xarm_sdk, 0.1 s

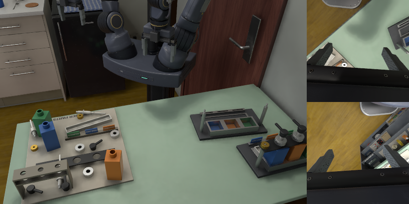R 251 -280 305, 0 0 -100, 0 100 0, 110. L 317 202 268, 0 0 -100, 0 100 0, 110. Base. Camera 1172 601 775, -70 -35 -62, -45 89 1
right.set_servo_cartesian([251.0, -279.6, 304.8, 179.9, 0.0, 180.0])
right.set_gripper_position(850)
left.set_servo_cartesian([317.2, 201.7, 268.3, 180.0, -0.1, 180.0])
left.set_gripper_position(850)
base.move(0.0, 0.0, 0.0)

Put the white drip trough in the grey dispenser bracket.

right.set_servo_cartesian([251.5, -280.0, 304.7, 180.0, 0.0, 180.0])
left.set_servo_cartesian([317.6, 201.4, 268.3, 180.0, 0.0, 180.0])
base.move(16.1, -11.5, -7.1)
